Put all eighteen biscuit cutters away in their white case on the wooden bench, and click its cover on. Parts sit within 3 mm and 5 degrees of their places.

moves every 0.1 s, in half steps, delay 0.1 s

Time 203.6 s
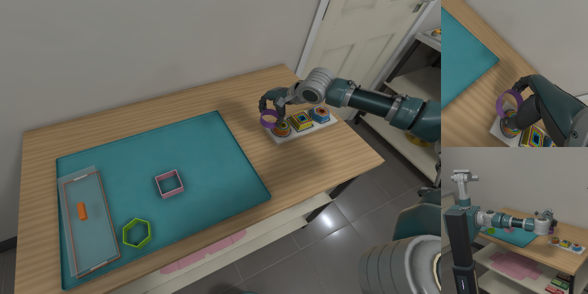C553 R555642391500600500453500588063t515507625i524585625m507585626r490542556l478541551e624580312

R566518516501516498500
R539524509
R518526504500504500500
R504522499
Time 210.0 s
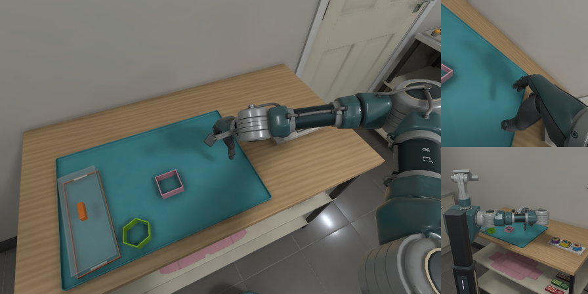C553 R500645354500600500457500590079t515500624i524594625m507594625r490540566l479539559e595577334

R408498441
R408498441500498500500
R408498441
R408498441
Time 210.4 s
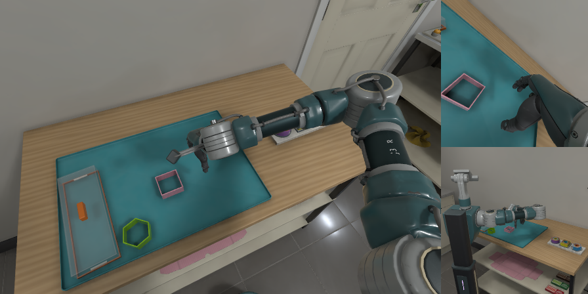C553 R480645342500600500457500590079t515500624i524594625m507594625r490540566l479539559e573578340

R411500444
R426510451
R443518462e420472498
R466524476e444470498
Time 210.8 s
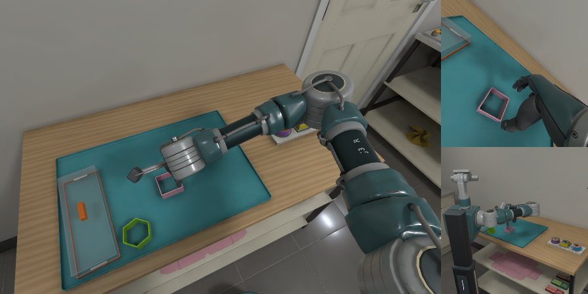C553 R467648334501600499457501590079t515500624i524594625m507594625r490540566l479539559e553578340

R483524488
R498524495
R501512498
hold
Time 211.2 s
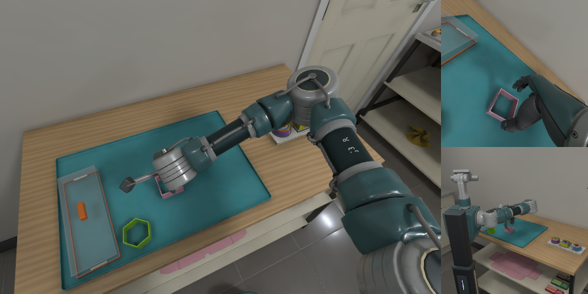C553 R465652333500600500457501590079t515500624i524594625m507594626r490540566l479539559e550577340

hold
hold
R499506497
R499516497
R501532498
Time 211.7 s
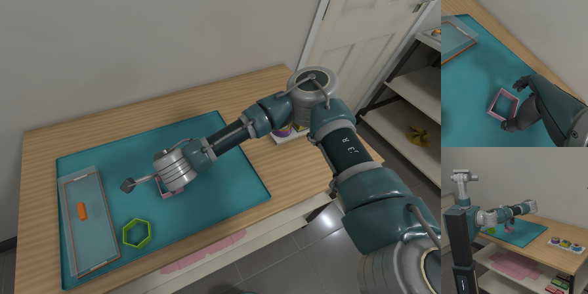C553 R465653332500600499457501590079t515500624i524594625m507594625r490540566l479539559e549579340

R501542498
R501536496
R499518497502498501500
R501506498
